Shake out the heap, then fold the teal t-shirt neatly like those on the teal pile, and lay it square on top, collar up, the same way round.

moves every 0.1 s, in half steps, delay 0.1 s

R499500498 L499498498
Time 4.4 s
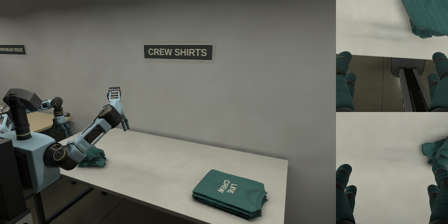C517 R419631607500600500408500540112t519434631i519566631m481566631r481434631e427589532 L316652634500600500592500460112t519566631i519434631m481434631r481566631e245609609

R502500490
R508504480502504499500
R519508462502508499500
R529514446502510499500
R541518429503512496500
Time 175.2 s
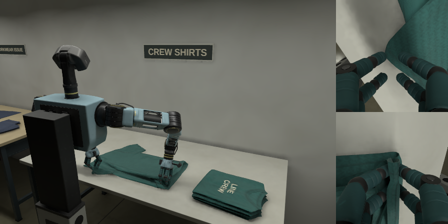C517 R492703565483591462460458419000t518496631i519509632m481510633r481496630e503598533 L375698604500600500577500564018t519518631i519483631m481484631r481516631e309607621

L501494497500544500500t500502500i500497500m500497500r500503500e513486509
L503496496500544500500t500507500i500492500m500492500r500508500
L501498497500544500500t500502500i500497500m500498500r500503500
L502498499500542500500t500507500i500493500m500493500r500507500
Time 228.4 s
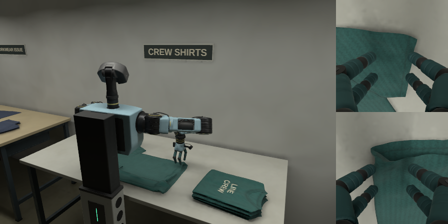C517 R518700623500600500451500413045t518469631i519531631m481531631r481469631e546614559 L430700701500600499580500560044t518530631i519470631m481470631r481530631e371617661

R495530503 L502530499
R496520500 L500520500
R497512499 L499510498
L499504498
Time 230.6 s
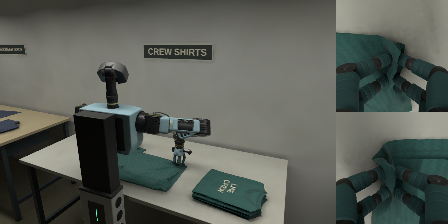C517 R517709623499600500452500413002t518489625i519507624m481509625r481492625e545617562 L430709701500600501580500560001t518511626i519494624m481491625r481508625e374622660

R495502494t500498502i500502502m500500501r500500501 L493502495t500502502i500497503m500500502r500501502
R495504494t500493504i500510505m500509504r500491504 L493504495t500507503i500489505m500491504r500509504
R495504494t500491504i500513505m500512504r500488504 L493506495t500509503i500486505m500488504r500512504
Rt501493503i500513505m500511504r500490504 Lt500508503i500488504r500511504
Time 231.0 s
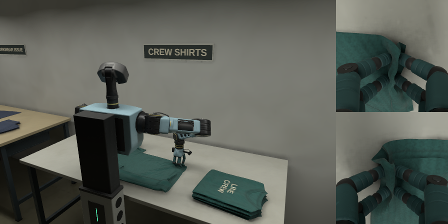C517 R516709622500600501452500413006t518486629i519508627m481510628r481490628e545617561 L429709701500600501580500560006t518513628i519491627m481490628r481510628e373621660

R497506495t501495502i500513505m500510503r500491503 L494508496t500506503i500490503m500490503r500509503
R497508495t500503500i500502502m500499501r500502501 L494508496t500500501i500501501m500501501r500499501
R497508495t500509497i500493498m500490497r500511497 L494508496t500491497i500515495m500514495r500486495
R497506495t500517493i500481492m500478491r500523490 L494508496t500482492i500528487m500527487r500473487
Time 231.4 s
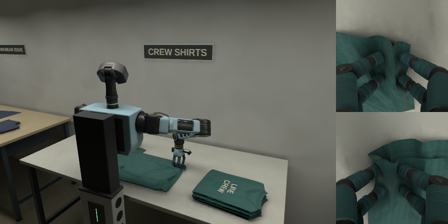C517 R516708622500600501452501412018t519480632i519514629m481518630r481482631e545617561 L429708700500600501580499560020t518519631i519482630m481482630r481517630e372621660

R497506495t500522489i500472485m500469483r500531483 L494506496t500476488i500535479m500535479r500466479
R497502495t500519490i500474484m500472483r500527483 L493502495r500471482
R497502495t500517492i500476486m500475485r500525485 Lr500472482
R497502493t500520490i500473483m500472482r500528482 L493504495t500481490i500527482m500529481r500471481
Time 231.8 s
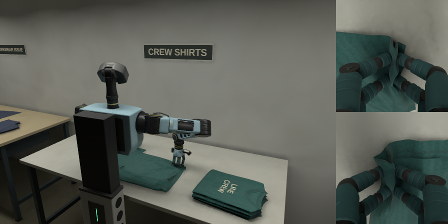C517 R515709621499600500451500413001t519489628i519507627m481508628r481492628e545617560 L428709700500600501580500560000t518511628i519494627m481492627r481508627e371621660

R497504493t500520489i500472482m500471480r500529480 L493504495
R497504493m500470480r500530480 L493504495
Rt500521488 L493504495
R496504495 L493504495
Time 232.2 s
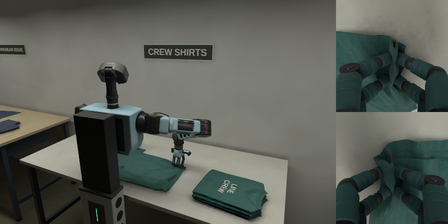C517 R515709620500600501452500412001t518489629i519506627m481508628r481492628e546617560 L427709699500600501580500560000t518511628i519494627m481492628r481508628e370621660

R495504494 L493506495
hold
R497506495
hold
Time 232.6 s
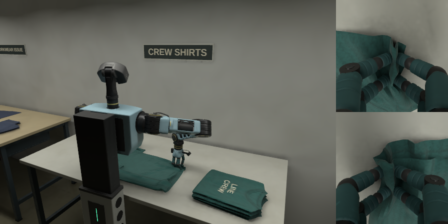C517 R514709620500600501452500413001t518489629i519506627m481508628r481492628e546617559 L427709699500600501580499560000t518511628i519494627m481492628r481508628e369621660

R499504498
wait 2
R499502498 L496498497
R499500498 L496492497
R500498500 L496480497498498501500
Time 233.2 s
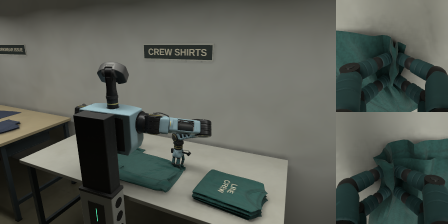C517 R514709620500600501452500413001t518489629i519506627m481508628r481492628e546617559 L426709699500600501580500560000t518511628i519494627m481492628r481508628e369621660

R500494500 L497468499498496501500m500530480
R500490500499500498500i500472481 L498458496
R500488500 L498454496500494500500r500470480
R501486502 L497452495500494500500
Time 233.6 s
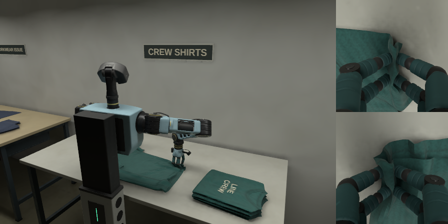C517 R515708620500600500452500413001t518489629i519506627m481508628r481492628e546617559 L426703699500600500579500562000t518511628i519494627m481492628r481509628e367618660

R501486502 L496452495500490500500i500527481
R500486500 L495452494498490501500
R499486498 L495454489498488501500
R499486498 L491454486500486500500
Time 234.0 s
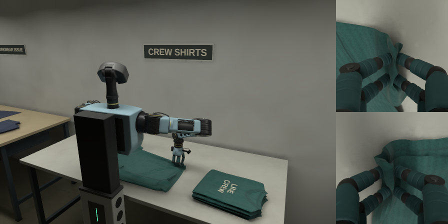C517 R515706620500600500452500413001t518489629i519506627m481508628r481492628e546616559 L426696698500600500576500565000t518511628i519494627m481492628r481508628e364614661

R499486498 L489456481500484500500
R498486496 L487456477500484500500
R497486495500498500500 L485458474498484501500
R497486495 L484458472497486499500
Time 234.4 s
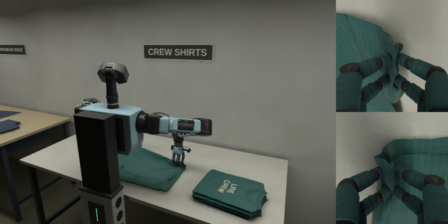C517 R515703620500600500452500412001t518489629i519506627m481508628r481492628e546615558 L424688695500600500569500573000t518511628i519494627m481492628r481508628e360611661

R497486495 L483458470498486501500
R496486495 L485462469500488500500
R496488495 L485468474500488500500
R497492495500498500500 L487476477498490501500
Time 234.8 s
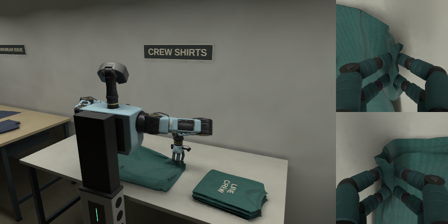C517 R515701619500600500452500412001t518489629i519506627m481508628r481492628e547615557 L422681690500600500563500578000t518511628i519494627m481492628r481508628e354607660

R498494496 L490482483498492501500
R498496496
L497494493
L498498496
